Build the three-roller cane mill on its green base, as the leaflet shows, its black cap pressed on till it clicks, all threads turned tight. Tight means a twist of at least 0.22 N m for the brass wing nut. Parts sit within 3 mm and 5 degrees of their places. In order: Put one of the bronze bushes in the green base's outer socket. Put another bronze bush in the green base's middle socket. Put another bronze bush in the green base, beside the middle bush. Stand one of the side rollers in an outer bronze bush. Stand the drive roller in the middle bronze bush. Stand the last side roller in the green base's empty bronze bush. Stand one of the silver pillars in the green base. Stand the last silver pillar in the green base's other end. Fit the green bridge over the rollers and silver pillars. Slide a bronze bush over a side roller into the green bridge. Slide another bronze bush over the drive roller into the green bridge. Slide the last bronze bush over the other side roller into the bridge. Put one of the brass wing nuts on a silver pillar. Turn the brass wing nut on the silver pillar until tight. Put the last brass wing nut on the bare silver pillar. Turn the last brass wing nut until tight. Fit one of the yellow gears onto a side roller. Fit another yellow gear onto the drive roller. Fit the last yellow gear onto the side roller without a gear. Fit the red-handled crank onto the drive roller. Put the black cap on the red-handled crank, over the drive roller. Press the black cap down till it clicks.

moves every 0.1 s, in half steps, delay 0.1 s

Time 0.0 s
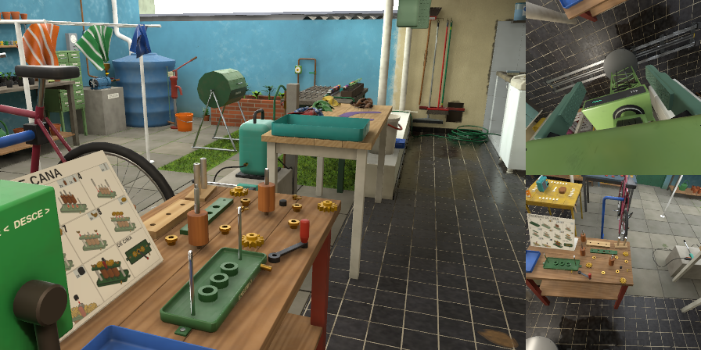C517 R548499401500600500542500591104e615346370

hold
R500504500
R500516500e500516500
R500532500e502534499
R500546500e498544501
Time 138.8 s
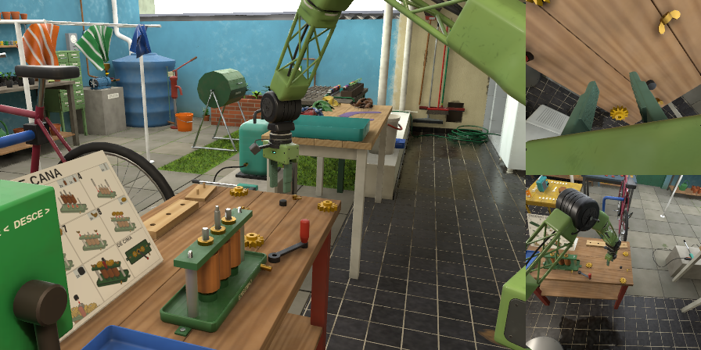C517 R516613574500600499442500581052e555461514

R537528600502508499500
R537528600500508500500
R538526602501508502500
R533526593503508501500
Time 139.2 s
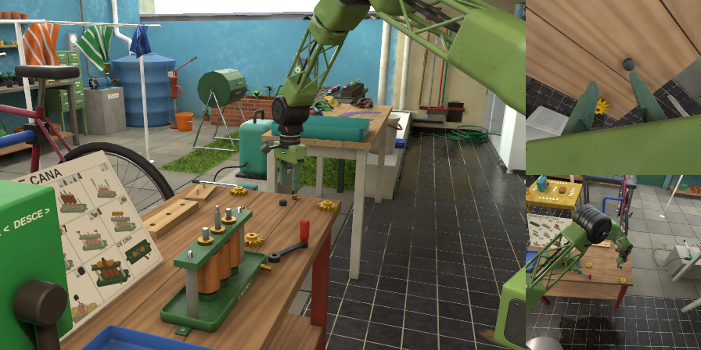C517 R524618596500600499447501585052e562475525

R527522578502508499500
R519522554
R510524529
R504520509
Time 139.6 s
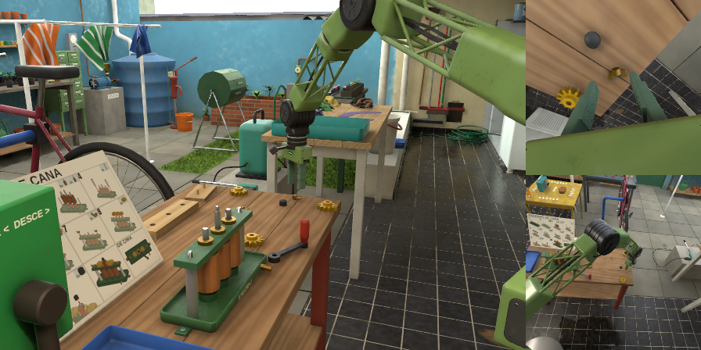C517 R529624611501600499451501587052e565486531

R499508503
hold
hold
R500500500
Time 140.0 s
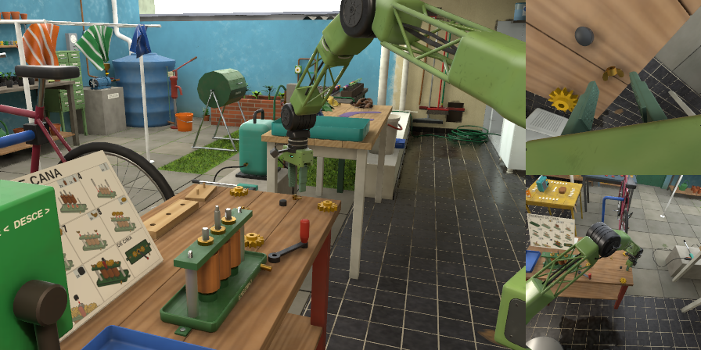C517 R529625612501600500451500587052e565487532

R501504502500502500500
R503512501
R503526501
R502538499
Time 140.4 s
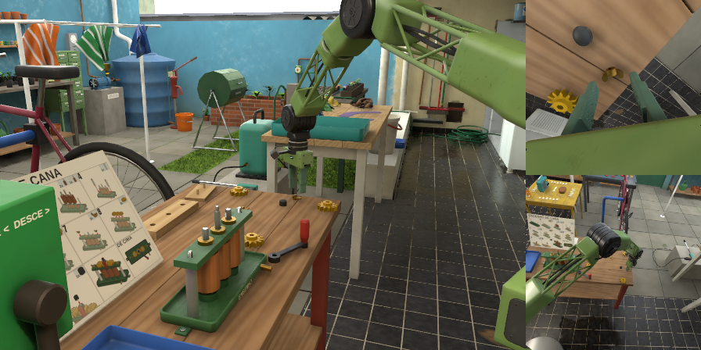C517 R530628612500600500451500587052e565489532

R500538500500502500500
R500526500
R500512500
R502508499
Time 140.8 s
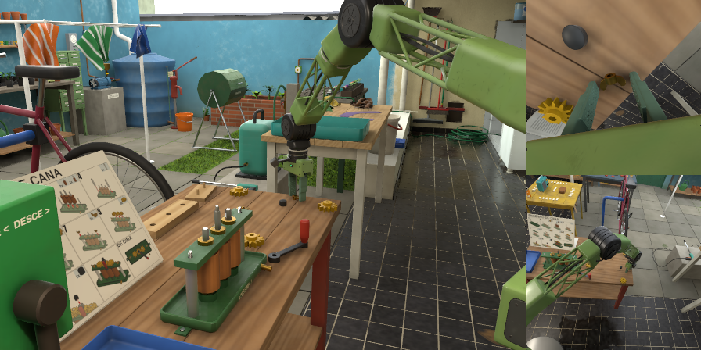C517 R530634612500600500452500588052e565493534

hold
R500500500
R500500500500500500460
R500500500500500500460
